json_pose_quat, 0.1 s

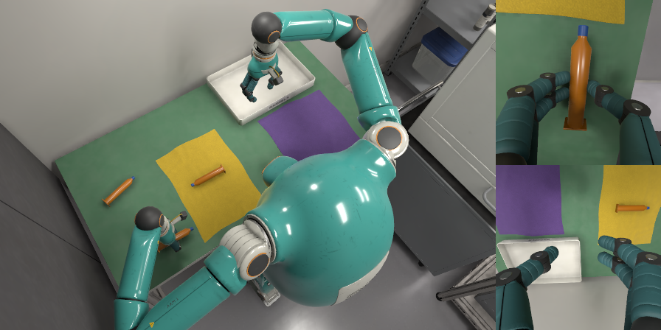R 365 -64 339, 0 0 -100, 0 100 0, 49, tips 0 -34 145, 12 33 147, -12 33 147. L 221 364 40, -1 -13 -99, -100 4 0, 19, tips 0 18 146, 12 -17 147, -12 -18 147. Base. Camera -161 372 1201, 36 -27 -89, -57 -82 2
{"right": {"position": [0.365, -0.064, 0.339], "rotation": [0.000, 0.000, -1.000, 0.001], "gripper": 0.049, "thumb": [0.000, -0.034, 0.145], "index": [0.012, 0.033, 0.147], "middle": [-0.012, 0.033, 0.147]}, "left": {"position": [0.221, 0.364, 0.040], "rotation": [0.046, 0.693, -0.718, 0.044], "gripper": 0.019, "thumb": [0.000, 0.018, 0.146], "index": [0.012, -0.017, 0.147], "middle": [-0.012, -0.018, 0.147]}, "base": [0.000, 0.000, 0.000]}

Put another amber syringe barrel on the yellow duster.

{"right": {"position": [0.366, -0.064, 0.338], "gripper": 0.050, "thumb": [0.000, -0.034, 0.146]}, "left": {"position": [0.237, 0.345, 0.054], "rotation": [0.041, 0.694, -0.718, 0.034], "gripper": 0.003, "thumb": [0.000, 0.007, 0.141], "index": [0.012, -0.008, 0.144], "middle": [-0.012, -0.009, 0.144]}}
